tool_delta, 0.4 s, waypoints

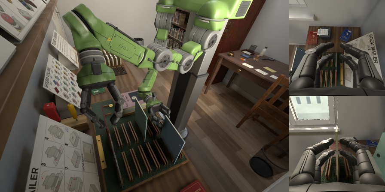R 125 512 397, 40 -1 -92, -92 0 -40, 13, tips 19 -14 146, 18 15 147, -18 15 147, -18 -14 146. L -84 281 216, 26 74 -62, -92 0 -40, 14, tips 18 15 147, 18 -15 147, -18 -15 146, -18 15 147. Base. Camera 695, 3 66 75, 100 -5 0

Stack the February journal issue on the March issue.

R499500504500500500500t500500500i500501500m500500500r500500500 L500500500t500500500i500500500m500500500 B500500500
